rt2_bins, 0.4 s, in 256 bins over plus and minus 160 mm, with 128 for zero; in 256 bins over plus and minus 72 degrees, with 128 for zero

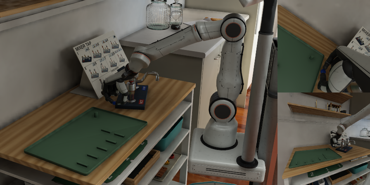R 566 -28 61, 0 0 -100, 94 -35 0, 4, tips 24 48 155, 25 84 156, 9 62 94, -14 59 84, -31 58 76. Base. Camera 106 1601 857, 19 -90 -40, -98 -21 1

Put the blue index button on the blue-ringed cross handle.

0 142 77 176 128 128 120 255 128 128 128 128 128 128 128 128 128 128 128 128 128 128 128 128 128 128
